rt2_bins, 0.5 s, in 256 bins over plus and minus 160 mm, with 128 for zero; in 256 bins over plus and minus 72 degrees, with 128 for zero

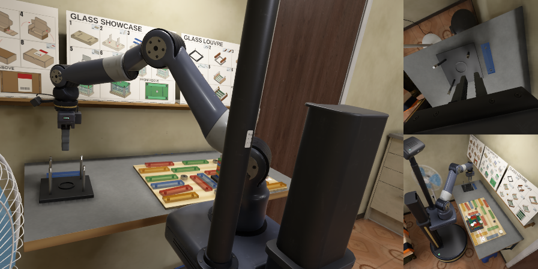R 509 381 140, 1 0 -100, 100 -8 1, 19. Base. Camera -428 488 463, 80 -54 -26, -52 -84 14

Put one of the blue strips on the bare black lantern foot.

0 161 123 91 128 121 129 163 128 128 128
